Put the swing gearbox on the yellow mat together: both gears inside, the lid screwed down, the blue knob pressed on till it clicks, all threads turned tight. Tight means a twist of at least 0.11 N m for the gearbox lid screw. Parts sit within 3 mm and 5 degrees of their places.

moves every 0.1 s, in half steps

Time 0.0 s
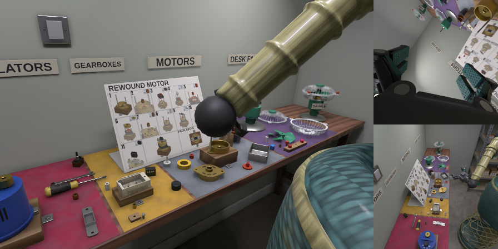C521 R538542415537507593413538532112e607459359

hold
hold
R496500503500498500500
R492500507498496499500
R488498514498492499500
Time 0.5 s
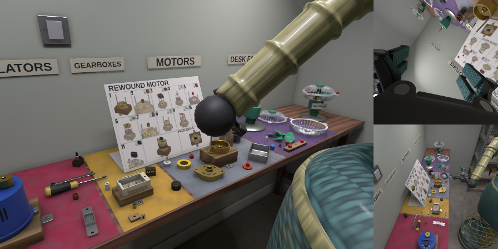C521 R537542416535508593412538529112e607459360

R483496520497488501500e510498498
R478496525497486501500e513496497
R473494527496482498500e514498503
R468494531497480496500e518500505
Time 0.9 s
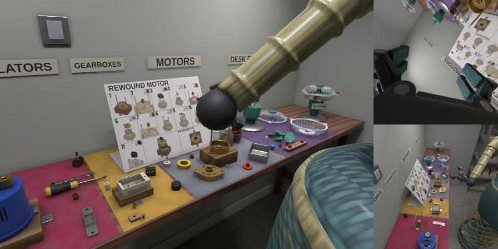C521 R531541422524510597410539518112e610459360

R464492536497476496500e521500504
R460488536496472495500e525498504
R455484535496470494500e527498505
R452482536500466491500e529500506
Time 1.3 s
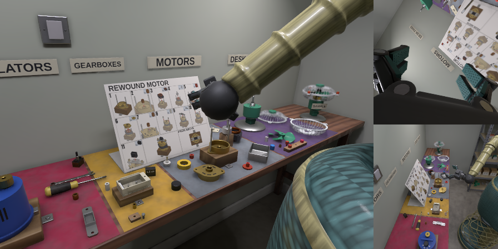C521 R522538430504511599410544499112e614459361

R449480539502462487500e532500507
R448476536501460485500e534500508
R448476532502460483500e537500507
R448474527505458480500e537502507
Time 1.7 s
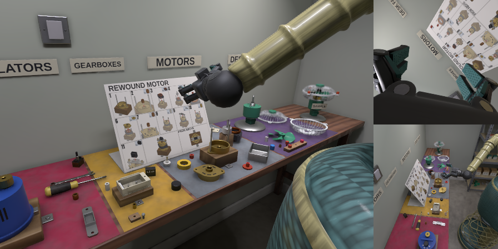C521 R511533438477511597420554475112e620459362

R450474524509456478500e539502507
R452476518511454474500e541502507
R458478512513452471500e543504508
R464482509516454468500e545506509
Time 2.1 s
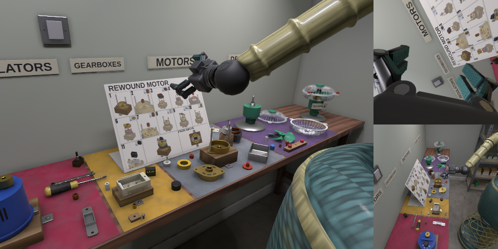C521 R501528442448511585445572457112e628459363

R472488506518454464500e544506511
R480492503520454461500e546506510
R487498500523454460500e546508510
R496506498524454458500
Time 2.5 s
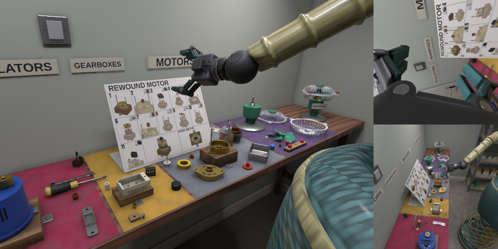C521 R497527442427518566485590458112e636460365

R508514497527456455500
R520520501528458454500
R529526501529458452500
R538528504529460452500
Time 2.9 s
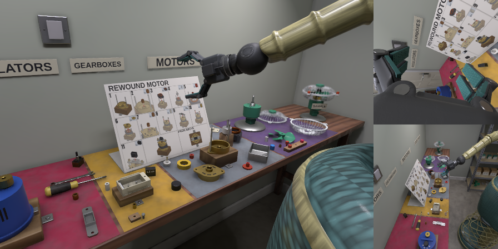C521 R502532443419535547529594481112e646462366

R547532508526462453500
R558538514524464452500
R565540517524468452500
R572540521524468452500e532508503
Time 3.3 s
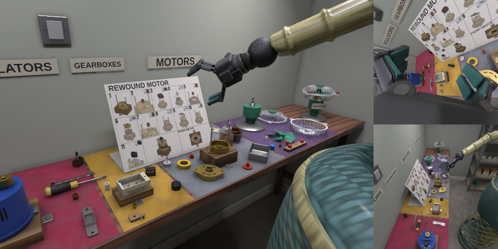C521 R516540446425556534563577511112e653464367

R578538524522470453500e534512508
R584536529521474455500e529510504
R585536527517476457500
R585532527515478458500e524508501
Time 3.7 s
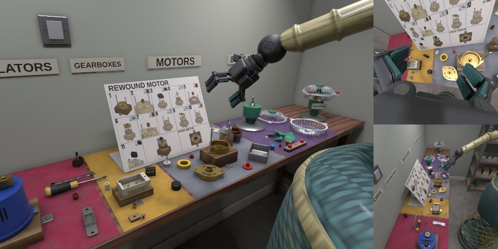C521 R535549451441575530580549536112e661467368

R585526527514480460500e520506501
R584522529511482461500e518506500
R579520526509484464500e515506501
R571516523507488468500e513504500
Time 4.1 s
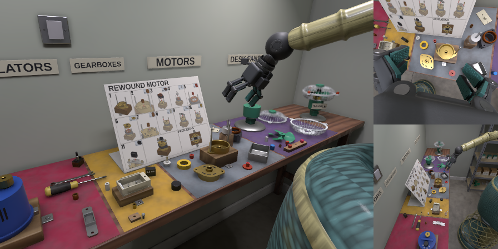C521 R554554457459586529584522550112e666469369

R567512523506490471500e512504499
R560508519506490476500e510504498
R551508515505492478500e507502499
R539506511503494481500e504500500
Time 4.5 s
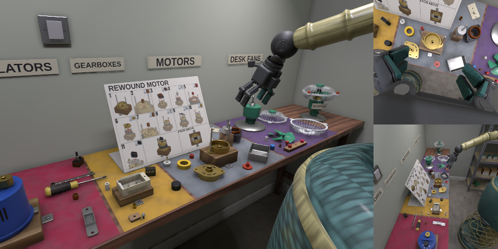C521 R567556461473592530582505557112e670470369

R529504508502496487500e503500499
R520502505502498492500e501500498
R512500504501500494500
hold
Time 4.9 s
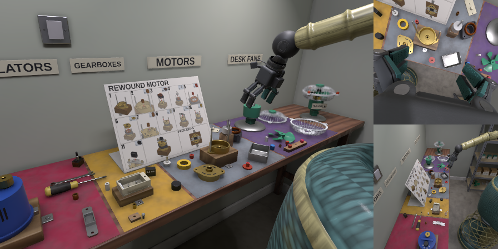C521 R571556462478593530582500558112e670470369

hold
hold
hold
R500502500
R500510500e504512502
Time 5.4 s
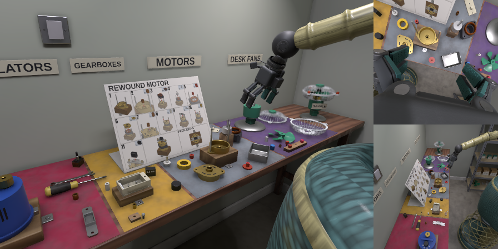C521 R571557462478593531582500558112e670470369

R498520499e504526502
R500530500e503536499
R500540500e500540500
R498550499e499542502
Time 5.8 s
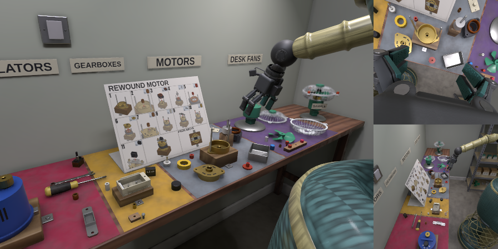C521 R571565462478593530582500558112e670477369

R498550499e497540501
R500544500e500540500
R500540500e500540500
R500540500e500540500
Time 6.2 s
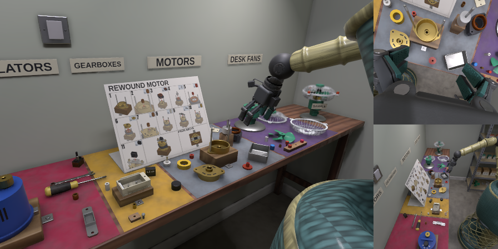C521 R571575462478593530582500558112e670486369

R498538499e500540500
R498538499e500540500
R500540500e500540500
R500538500e500540500
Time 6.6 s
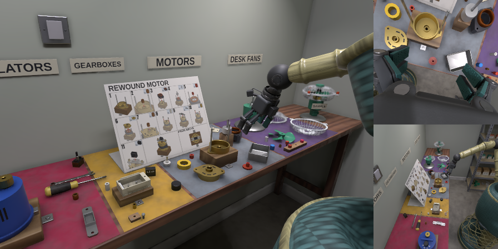C521 R571584462478593530582500558112e670495369

R500540500e500540500
R498540499e500540500
R498540499e500540500
R500538500e501540498
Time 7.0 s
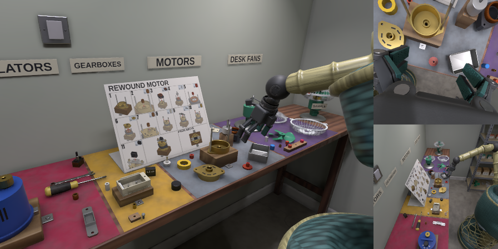C521 R571593462478593530582500558112e670504369

R500538500e501540498
R500540500e500542500
R500540500e500542500
R498540499e500542500
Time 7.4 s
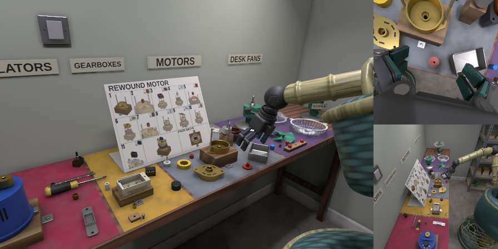C521 R571602463478593530582500558112e670513369

R498532499e503540499
R500522500e504534497
R500510500e501518498
Re500504500
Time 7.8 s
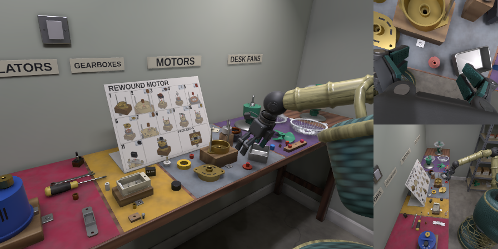C521 R571606463478593530582500558112e670520369

R498500499
hold
hold
hold
R500502500502500501500
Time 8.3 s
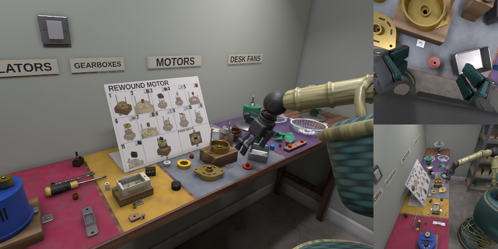C521 R571606462478593530582500558112e670520369

R500504500504500502460
R502508501506500505460
R502512501510500507460
R504514502513500509460
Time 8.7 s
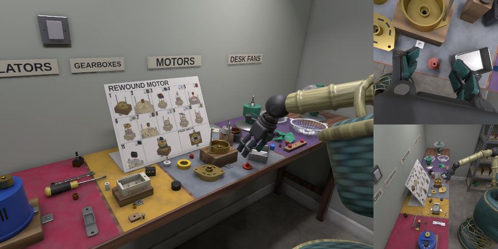C521 R571607463475590535582500558071e672520367

R502514501513498509460
R503514499512498508472
R504512502510500507500
R502508501508500506500
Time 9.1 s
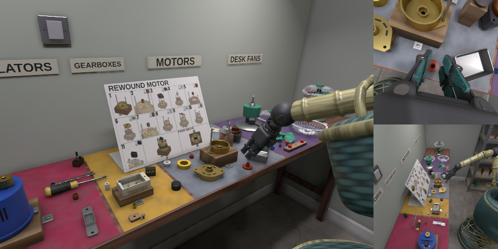C521 R572610463470585543581500558028e674519364

R501506498504500505500
R500502500
hold
hold
hold
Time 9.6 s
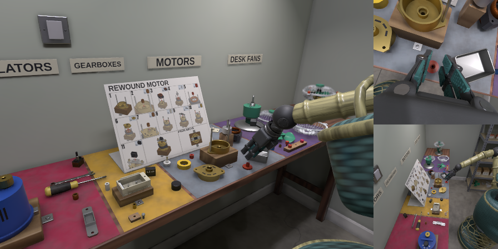C521 R572611463468584545581500558028e674518364

R499508502
R496516503502500501500
R495526506
R494532508
